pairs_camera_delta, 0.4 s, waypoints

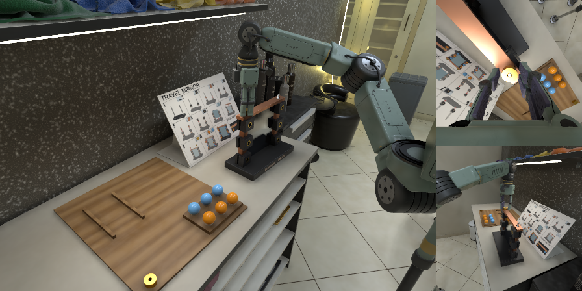R 93 -130 965, -1 87 50, 16 49 -85, 38. Base. Camera 625, 1 -87 -50

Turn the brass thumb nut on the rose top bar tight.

position x=+0 y=+0 z=-1 rotation rx=+0.4 ry=-42.7 rz=-25.2 | base forward=+0 left=+0 turn_left=+0.0
